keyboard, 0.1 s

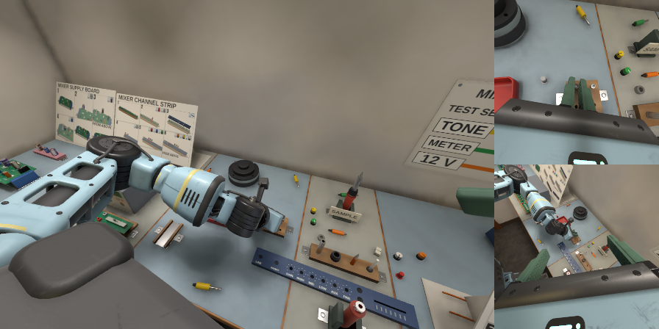R 214 90 131, -39 61 69, 71 -27 65, 110. L 82 500 387, 42 69 58, 81 0 -59, 9. Base. Head 30 38. Camera 536, 0 62 79, 100 0 0

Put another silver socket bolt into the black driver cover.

L> r6 x8
